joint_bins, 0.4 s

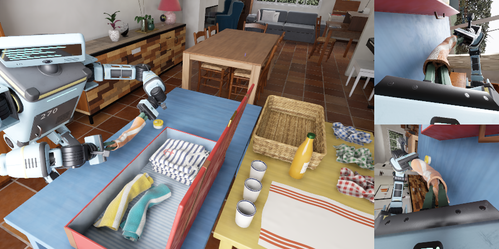R joints 120 49 -92 98 146 -44 172, 542 -83 103, -2 91 -41, 44 -36 -82, 8. L joints 115 53 -86 98 144 -49 173, 541 111 104, -1 -91 -41, -44 -36 82, 9. Torso joints 288. Base. Camera 1163 -676 740, -35 77 -54, 90 43 4

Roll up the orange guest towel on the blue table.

161 117 74 130 132 144 128 10 165 120 70 130 129 144 128 12 128 128 128 128
